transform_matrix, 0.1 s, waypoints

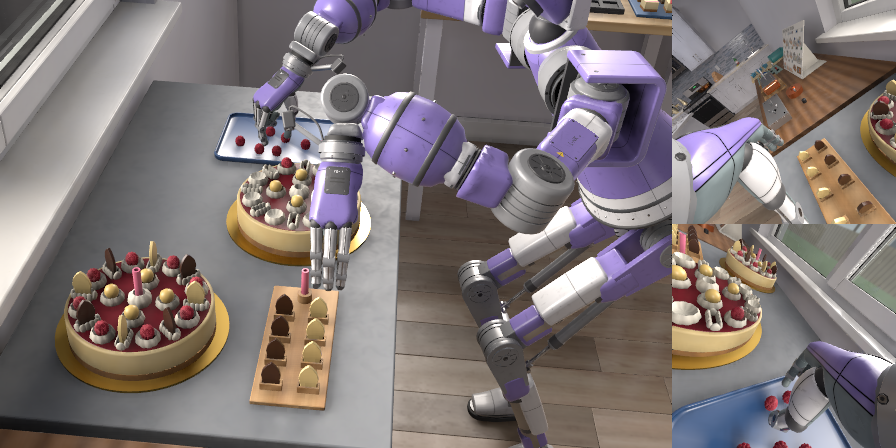R 602 -123 849, 0 0 -100, 87 50 0, 24, tips 15 20 125, 15 74 126, 7 43 74, -10 41 66. L 561 442 983, -1 0 -100, -18 -98 0, 96, tips 15 12 123, 21 -106 124, 4 -106 125, -13 -107 122. Base. Camera 678 1414 1756, -11 -80 -59, -99 10 4
right matrix: -0.500 0.866 0.002 0.602 0.866 0.500 0.001 -0.123 0.000 0.003 -1.000 0.849; gripper: 0.024; thumb: 0.015 0.020 0.125; index: 0.015 0.074 0.126; middle: 0.007 0.043 0.074; ring: -0.010 0.041 0.066
left matrix: 0.983 -0.184 -0.005 0.561 -0.184 -0.983 0.000 0.442 -0.005 0.001 -1.000 0.983; gripper: 0.096; thumb: 0.015 0.012 0.123; index: 0.021 -0.106 0.124; middle: 0.004 -0.106 0.125; ring: -0.013 -0.107 0.122
base: 0.000 0.000 0.000

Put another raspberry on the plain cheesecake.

right matrix: -0.499 0.867 0.002 0.601 0.867 0.499 0.001 -0.121 -0.001 0.002 -1.000 0.834; gripper: 0.014; thumb: 0.015 0.027 0.125; index: 0.015 0.067 0.126; middle: 0.006 0.044 0.074; ring: -0.010 0.041 0.064
left matrix: 0.982 -0.189 -0.002 0.561 -0.189 -0.982 0.004 0.442 -0.003 -0.003 -1.000 0.983
